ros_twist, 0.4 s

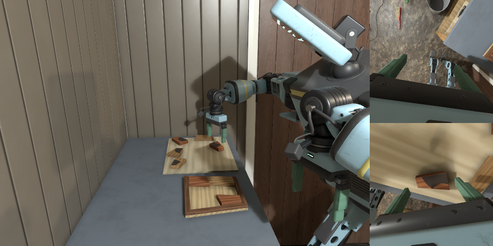R 270 -581 71, 0 0 -100, 25 -97 0, 106. L 374 217 204, 0 0 -100, 0 -100 0, 110. Base. Camera 784 650 545, -26 -92 -28, -96 29 -4

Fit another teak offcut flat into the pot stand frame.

right_twist: {linear: {x: 0.002, y: -0.001, z: -0.079}, angular: {x: 0.00, y: 0.00, z: 0.00}}
right_gripper: {position: 0.106}
left_twist: {linear: {x: 0.000, y: 0.000, z: 0.000}, angular: {x: 0.00, y: 0.00, z: 0.00}}
left_gripper: {position: 0.110}
cmd_vel: {linear: {x: 0.000, y: 0.000}, angular: {z: 0.000}}
